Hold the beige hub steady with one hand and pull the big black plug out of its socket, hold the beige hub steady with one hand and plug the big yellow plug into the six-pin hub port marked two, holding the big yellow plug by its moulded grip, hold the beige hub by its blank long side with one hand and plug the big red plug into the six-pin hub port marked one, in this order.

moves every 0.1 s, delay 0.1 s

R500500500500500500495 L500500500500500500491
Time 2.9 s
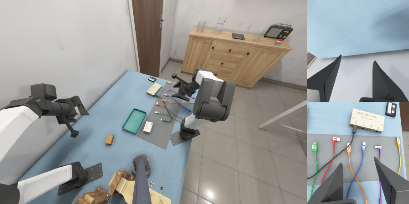C551 R533632379454584530525480595075 L399628324498587550411521460075

R498501501504494497500 L507497510502503499500
R494502502510484493500 L519492525504507498500
R491502502515476490500 L529487539506510496500
R489503503517472489494 L535483545508512495491
R487503503519468487500 L542483550509514495500
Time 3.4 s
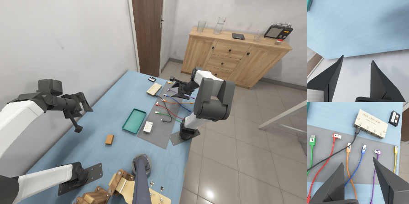C551 R531632379454584531503467594064 L406625333505585553408525470057

R484504503523462485494 L553485555509516494491
R482505503525458483500 L563488560509517493500
R483506504525458484494 L566491559508517492491
R485506506525458484500 L566495556508516492500
R486507508526457484495 L566498554507514492491
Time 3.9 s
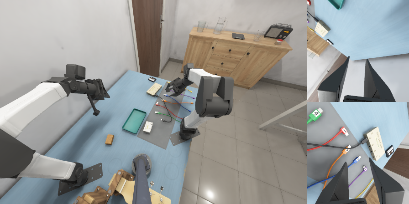C551 R523635379454583532441445559052 L431620358527576559407535497039

R487506511527458484500 L565502550506513492500
R488505514527460485495 L566505548506512492492
R488504516526461485500 L563508543505511492500
R488503518526462485494 L561510539505511492491
R488502520527462485500 L558512536505510491500
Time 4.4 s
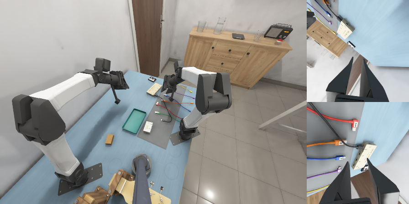C551 R517638383452581534412454485036 L459622379546566559413545518013

R487500522528462485494 L557515534505510491494
R485499524528462485500 L557519530504509491500
R483497525527464486500 L556523526503509492495
R484502520522471489500 L550527522502508494500
R487511512515480492500 L541530520501507495500
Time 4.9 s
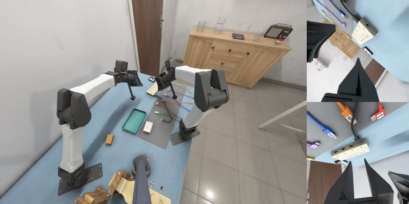C551 R511639391448577537435492425030 L483629394562555556422553533000

R493521503507490495500 L530531520499504497500
R499529495499497497497 L521531522499501500500
R502527492496500499497 L513525517
R501517494497500499500 L508517508
hold
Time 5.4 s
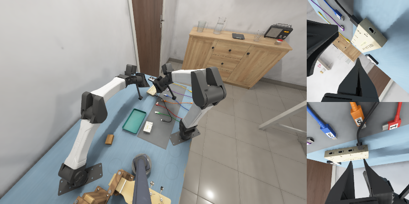C551 R509647392448577536444501417027 L493641403565553554424554537000

hold
L503506499
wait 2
R497508499498499501500 L507504499501500499500
R495512498497499502500 L509503498502499498500
R494514497 L509510494
R495513496497499501500 L507513490498500499500
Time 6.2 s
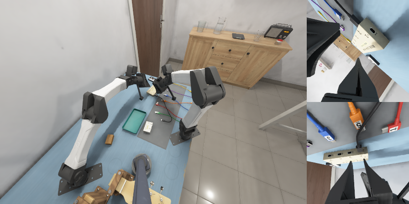C551 R508648392447577535445499417027 L495641403566551556425555538000

R495513496496499501500 L506515491498500500500
R495514497 L505516495499500500500
R496514499 L505514497500500500500
R496512500499500500500 L504515496499500500500
R496512500 L498530488493501503500
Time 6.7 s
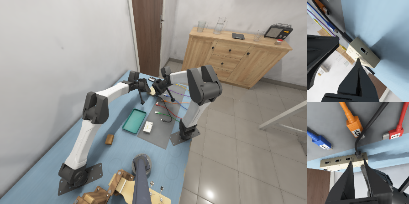C551 R507653392446578532445497417027 L496651400565554554425555536000

R496512500 L492544481487502506500
R497513499 L490553475483501508500
R497513497498501499500 L489561471481501510500
L486562473
R499507498498500499500
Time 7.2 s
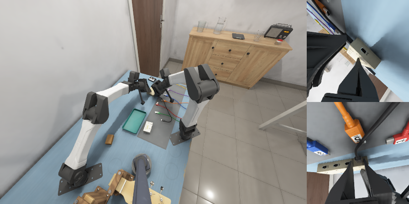C551 R506656392446578532445496417027 L496652400565554553425555536000

L489562472
hold
R499503499499500500495
R500500500500501501500
R500498501501501502477
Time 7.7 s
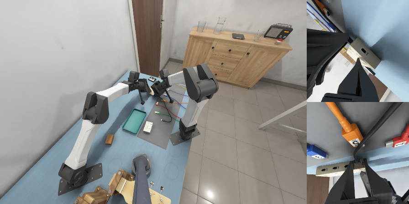C551 R506657392446578531445496417023 L496652400565554553425555536000

R500498500
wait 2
L487562473
L483564474482499511500
R502499498499500501500 L480568475482498512500
R509505490495502498500 L474573476481497514500
R519513477489503493500 L463586473478495517500
R536525456480505486500 L434634447464492530500
R551535436471507480500 L404679419451489543500
R552531435470508478500 L399687413448488546500
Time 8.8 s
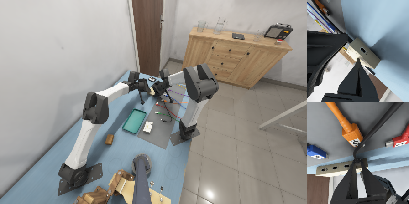C551 R507658392447579531444495417014 L494653400564556553424554535000

R549526439473509479500 L403680416450489544500
R537521453479507484500 L420654429457491536500
R511512479491502495500 L439626444466493528500
R498508495497499501500 L458596460474495520500
R490503506502498505500 L473574472480497514500
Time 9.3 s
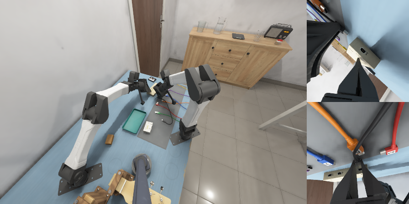C551 R511659387454584528440494420014 L494653400564555553424554535000

R490502508503498505500 L476569475480497514500
L475570474480497514500
R499503500
hold
R500501501500501501500 L477570473
R504492507502506501500 L483565472481499512500
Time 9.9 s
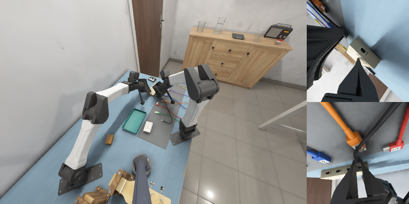C551 R509658390450581530442494419014 L495652400565554553424555536000

R508483514504512502500 L490560470481501510500
R515487522505517503500 L489559470481501509500
R518496526506519503500
R514503521505513502500
R509509510502507501500
